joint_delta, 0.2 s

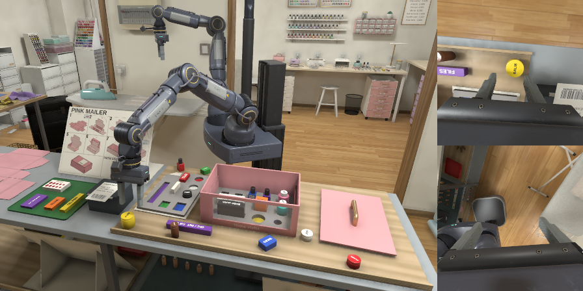R joints 26 -4 24 78 -19 104 -7, 345 -343 433, 0 0 -100, 0 -100 0, 110. L joints 8 54 -48 57 19 58 18, 562 538 95, 8 15 -98, 86 -50 -1, 52. Torso joints 563. Base. Camera 520 1418 655, -25 -88 -40, -96 27 0

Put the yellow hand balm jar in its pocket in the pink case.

L517528506459504499509500 B500500500
